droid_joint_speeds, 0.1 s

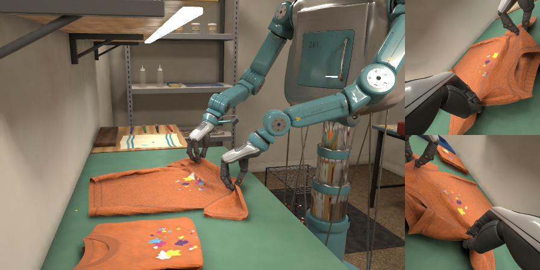R joints 16 24 -32 81 10 -45 29, 487 -223 42, 5 0 -100, 100 8 5, 0, tips 16 35 125, 22 51 126, 4 50 125. L joints 39 5 -52 50 30 -34 3, 538 34 42, 4 -3 -100, -84 54 -5, 0, tips 16 -36 125, 20 -51 126, 5 -49 125. Torso joints 465. Base. Camera 1118 724 414, -55 -80 -24, -83 56 0

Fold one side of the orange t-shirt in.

[-0.02, 0.14, -0.08, 0.29, -0.01, -0.16, 0.19, 1.00, 0.000, 0.000, 0.000, 0.000, 0.000, 0.000, 0.000, 0.000, 0.000, -0.21, 0.20, 0.12, 0.65, -0.39, -0.22, 0.41, 1.00, 0.000, 0.000, 0.000, 0.000, 0.000, 0.000, 0.000, 0.000, 0.000, 0.003, 0.000, 0.000, 0.00]
